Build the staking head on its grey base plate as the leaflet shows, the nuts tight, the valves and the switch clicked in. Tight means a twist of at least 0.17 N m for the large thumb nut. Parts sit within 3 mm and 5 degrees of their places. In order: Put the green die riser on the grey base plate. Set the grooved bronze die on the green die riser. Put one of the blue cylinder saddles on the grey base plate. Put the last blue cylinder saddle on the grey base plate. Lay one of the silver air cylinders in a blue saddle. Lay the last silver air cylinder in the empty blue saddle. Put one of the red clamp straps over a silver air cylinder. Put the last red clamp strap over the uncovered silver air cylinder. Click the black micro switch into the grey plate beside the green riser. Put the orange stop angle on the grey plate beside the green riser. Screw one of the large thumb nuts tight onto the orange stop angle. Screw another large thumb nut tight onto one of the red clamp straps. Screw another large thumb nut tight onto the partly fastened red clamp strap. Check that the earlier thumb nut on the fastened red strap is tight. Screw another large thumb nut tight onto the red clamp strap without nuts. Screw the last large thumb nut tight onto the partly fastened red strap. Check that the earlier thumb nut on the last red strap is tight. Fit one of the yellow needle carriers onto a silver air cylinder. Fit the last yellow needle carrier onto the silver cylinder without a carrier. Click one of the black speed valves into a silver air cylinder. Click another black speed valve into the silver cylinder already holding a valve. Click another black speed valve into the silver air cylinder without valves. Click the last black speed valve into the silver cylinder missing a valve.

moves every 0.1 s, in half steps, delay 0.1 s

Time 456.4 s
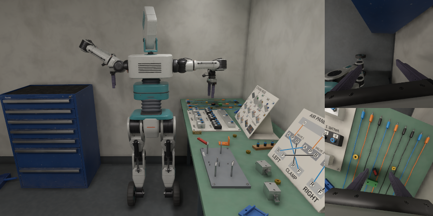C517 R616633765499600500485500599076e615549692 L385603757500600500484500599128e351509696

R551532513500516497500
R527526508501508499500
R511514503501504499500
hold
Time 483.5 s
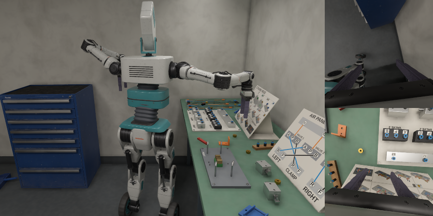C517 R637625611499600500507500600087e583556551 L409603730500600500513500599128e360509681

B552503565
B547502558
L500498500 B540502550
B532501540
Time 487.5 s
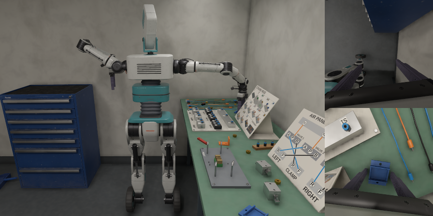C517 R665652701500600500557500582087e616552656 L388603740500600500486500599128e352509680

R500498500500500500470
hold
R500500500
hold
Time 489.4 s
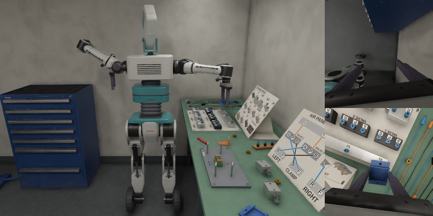C517 R627629701501600501470500595068e608553628 L388603740500600500486500599128e352509679

R422484499500448503500
R446490498500464503500
R465494497499478501500
R482498501499488501500
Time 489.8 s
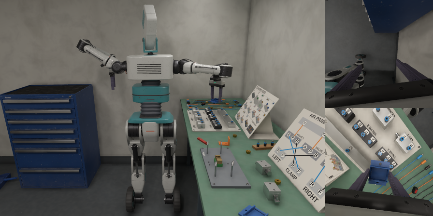C517 R610625700501600501435500576068e606552625 L388603740500600500486500599128e352509679

hold
hold
hold
B499500500
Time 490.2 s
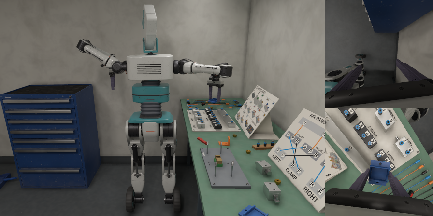C517 R608625700500600500431500572068e607552625 L388603740500600500486500599128e352509679

B496500498
R499498499 B489500495
B481500491
B474500487
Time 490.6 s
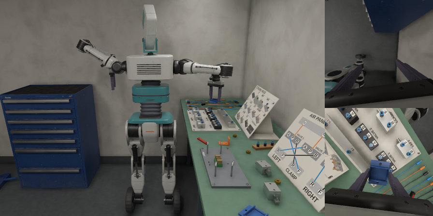C517 R608625696500600500432500573068e606552622 L389603738500600500487500599128e352509678

B467501483
B460501480
B453501478
R500498497 B448501475
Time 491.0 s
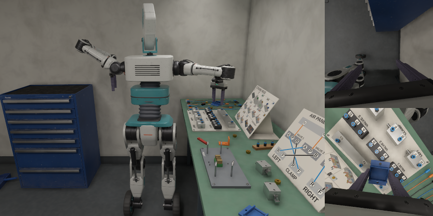C517 R609625673500600500436500577068e604552602 L393603727500600500492500600128e353509670

B443501472
L500500500 B439502470
B436502469
L500500500 B433502467
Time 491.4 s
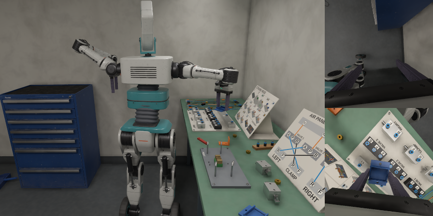C517 R609625635500600500443500582068e598552566 L398603708500600500501500600128e354509656

B431502466
B430502466
B430502466
R500498500 B431502466
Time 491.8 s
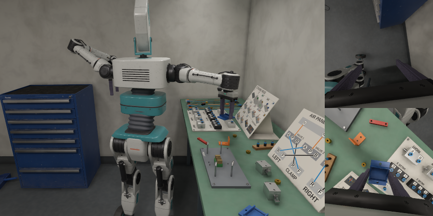C517 R604625591500600500452500588068e586552524 L402603686500600500511500599128e352509639

B432502467
B434502468
B438502469
B442502471
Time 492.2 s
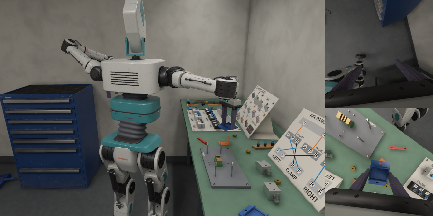C517 R595625548500600500461500592068e570552483 L403603663500600500521500598128e349509621

B447502474
B452501477
B458501480
B465500483
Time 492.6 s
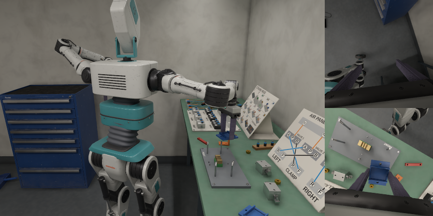C517 R585625517500600500468500595068e554552453 L403603646500600500529500596128e346509608

R500500503 L499500501 B472500486
B479500489
B486500493
B494500497
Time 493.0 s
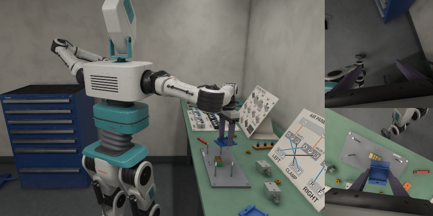C517 R579625501500600500472500596068e544552436 L402603638500600500533500595128e343509601

B499500492
B500500478
B500500460
R500498497 L501500499 B500500447
